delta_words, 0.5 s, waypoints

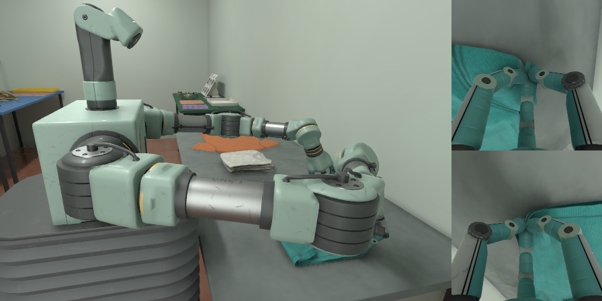R 368 441 580, 30 95 7, -81 22 54, 2, tips 0 -10 143, 8 3 143, -8 3 143. L 385 437 901, 45 88 10, 79 -45 42, 0, tips 0 11 144, 5 -4 142, -6 -3 142. Base. Camera 473, 1 32 95, 100 -2 0

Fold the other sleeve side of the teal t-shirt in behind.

R left 8 up 8 near 2 tipaway 1 tipright 3 open 10t500518489i477488483m523489483 L left 41 up 39 near 9 open 15t500479487i480513483m522513482 B500500500
